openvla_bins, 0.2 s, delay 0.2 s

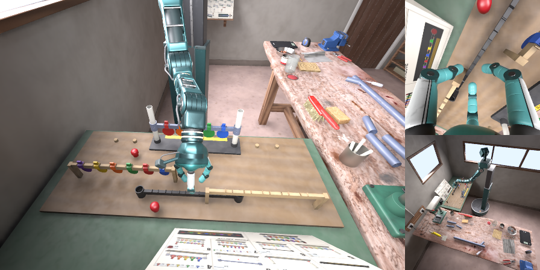R -30 149 574, -1 81 58, 4 -58 81, 41, tips 0 -29 152, 25 15 153, -25 14 153. Base. Camera 612, 1 -71 -71

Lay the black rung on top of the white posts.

128 128 128 128 128 128 71 128 128 128 128 128 128 128 128 128 128 128 128
